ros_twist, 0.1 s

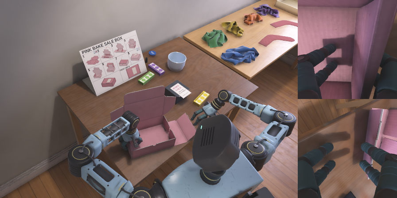R 444 -293 42, 3 59 -81, 3 81 59, 46, tips 19 -31 131, 19 31 131, -19 31 131, -19 -31 131. L 466 115 16, 1 -2 -100, 4 100 -2, 40, tips 18 29 131, 19 -27 130, -19 -27 130, -19 29 131. Base. Camera -149 364 1093, 60 -32 -73, -41 -91 7

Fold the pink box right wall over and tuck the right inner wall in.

right_twist: {linear: {x: -0.006, y: 0.097, z: -0.011}, angular: {x: 0.40, y: -0.01, z: -0.10}}
right_gripper: {position: 0.047}
right_thumb: {thumb_x: 0.000, thumb_y: 0.000, thumb_z: 0.000}
right_index: {index_x: 0.000, index_y: 0.000, index_z: 0.000}
right_middle: {middle_x: 0.000, middle_y: 0.000, middle_z: 0.000}
right_ring: {ring_x: 0.000, ring_y: 0.000, ring_z: 0.000}
left_twist: {linear: {x: 0.000, y: 0.000, z: 0.000}, angular: {x: 0.00, y: 0.00, z: 0.00}}
left_gripper: {position: 0.046}
left_thumb: {thumb_x: 0.000, thumb_y: 0.000, thumb_z: 0.000}
left_index: {index_x: 0.000, index_y: 0.000, index_z: 0.000}
left_middle: {middle_x: 0.000, middle_y: -0.012, middle_z: 0.004}
left_ring: {ring_x: 0.000, ring_y: 0.000, ring_z: 0.000}
cmd_vel: {linear: {x: 0.000, y: 0.000}, angular: {z: 0.00}}
